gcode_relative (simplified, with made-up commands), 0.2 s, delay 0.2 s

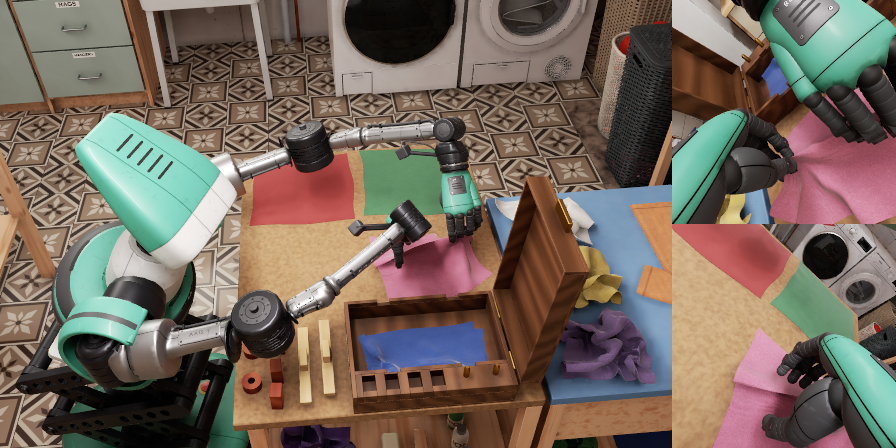R 608 161 56, 2 1 -100, -22 98 1, 45, tips 15 16 125, 22 77 125, 3 77 126, -13 77 122, -27 79 110. L 725 212 82, 11 0 -99, -22 98 -2, 0, tips 19 -50 124, 21 -64 124, 5 -46 125, -13 -50 122, -28 -52 110. Base. Camera 710 -892 1171, -15 70 -70, 98 18 -4

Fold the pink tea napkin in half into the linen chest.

T1 G91 G1 X0.0 Y0.6 Z0.7 A0.0 B0.0 C0.0 S45.9
T2 G91 G1 X0.0 Y0.0 Z0.0 A0.0 B0.0 C0.0 S0.6
